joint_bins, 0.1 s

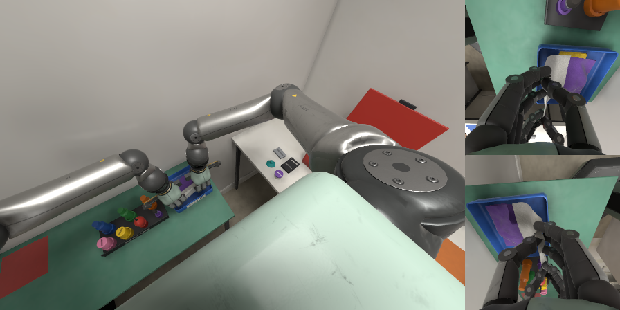R joints 71 32 -97 101 -69 -19 -25, 462 -98 121, 4 11 -99, -100 -2 -4, 0, tips 0 -8 145, 23 -5 144, 0 7 149, -23 0 145. L joints 73 18 -101 95 -68 -18 -13, 456 10 118, 3 -11 -99, 100 4 3, 0, tips 0 8 146, 23 5 145, 0 -9 149, -23 2 145. Torso joints 874. Base. Camera 116 -41 809, 48 -32 -82, -55 -83 0

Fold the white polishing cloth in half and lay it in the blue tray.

126 129 127 130 130 126 128 0 128 128 128 128 128 128 128 128 128 128 128 128 129 128 123 130 132 128 130 0 128 128 128 128 128 128 128 128 128 128 128 128 128 128 128 128
